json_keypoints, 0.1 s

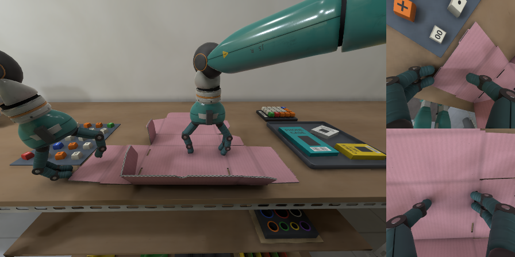R 548 -38 19, 1 -1 -100, 1 -100 1, 76, tips 0 -46 145, 12 45 146, -12 48 146. L 481 274 20, 15 -22 -96, 55 -79 27, 56, tips 0 36 134, 12 -36 135, -12 -37 136. Base. Head 0 28. Camera 197 1 272, 88 0 -47, 0 -100 0
{"right": {"points": [547.1, -36.2, 138.5, 547.7, 10.2, 17.9, 549.1, -85.4, 19.1], "thumb": [0.0, -45.8, 144.8], "index": [11.5, 45.5, 146.3], "middle": [-11.5, 48.2, 146.2]}, "left": {"points": [462.9, 301.1, 135.7, 502.0, 244.1, 30.6, 460.7, 304.0, 9.9], "thumb": [0.0, 36.2, 133.7], "index": [11.5, -35.9, 135.3], "middle": [-11.5, -37.3, 135.6]}, "base": [0.0, 0.0, 0.000], "head": [0.002, 0.489]}

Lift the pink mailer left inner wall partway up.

{"right": {"points": [546.5, -36.8, 121.6, 546.5, 8.1, 0.5, 548.0, -87.9, 2.9], "thumb": [0.0, -46.5, 145.6], "index": [11.5, 46.2, 147.0], "middle": [-11.5, 46.1, 146.8]}, "left": {"points": [464.2, 296.7, 145.6, 502.3, 240.5, 40.2, 462.4, 297.5, 20.3], "index": [11.5, -35.5, 135.5], "middle": [-11.5, -30.3, 134.6]}, "base": [0.0, -0.2, 0.000]}
